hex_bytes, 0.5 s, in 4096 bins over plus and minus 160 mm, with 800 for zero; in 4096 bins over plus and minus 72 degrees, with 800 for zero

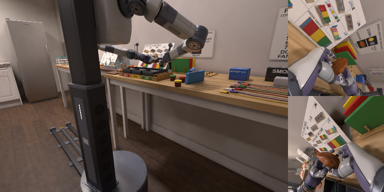R 106 92 1319, -77 5 64, 60 40 69, 26, tips 15 19 124, 14 74 125, 6 45 63, -10 42 56, -22 41 51. L 100 74 1335, 85 6 -53, -46 -42 -78, 46, tips 15 -5 125, 15 -88 125, 6 -43 73, -10 -41 63, -22 -40 56. Base. Camera 1069, -1 30 95, 100 4 0

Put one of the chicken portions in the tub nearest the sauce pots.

7D88397AC853725759E2880080080080080080080080080080080080080080080078E8164247B36EC8B987B80080080080080080080080080080180E816805800828800800800
